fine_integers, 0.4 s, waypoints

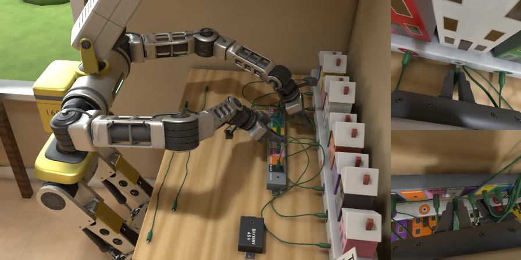R 594 55 62, 72 26 -65, -34 94 -1, 11. L 701 179 37, 53 0 -85, 0 -100 0, 11. Base. Camera 509 -1078 951, -12 78 -61, 99 14 -2
59422,5519,6183,-3990,22463,1759,1099,70113,17874,3738,30158,-57,8740,1099,0,0,0

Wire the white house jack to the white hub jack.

59430,5495,5667,-3984,22469,1769,0,70541,17897,3752,30167,-61,8744,2,-53,-2,-1
